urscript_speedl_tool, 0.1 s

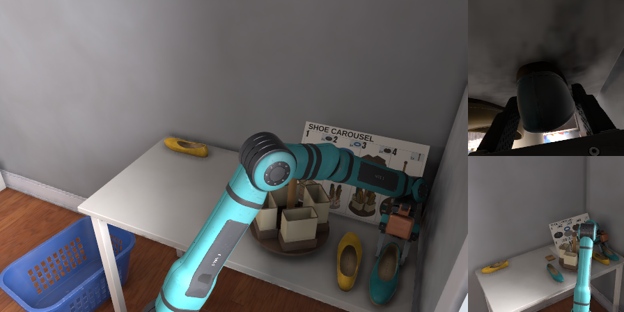R 478 901 847, -35 69 -63, 88 0 -48, 60. Camera 925, 0 53 85, 100 0 0

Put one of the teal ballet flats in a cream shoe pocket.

speedl(in_tool([0.000, 0.000, 0.000, 0.00, 0.00, 0.00]), a=5)
rq_move(124)
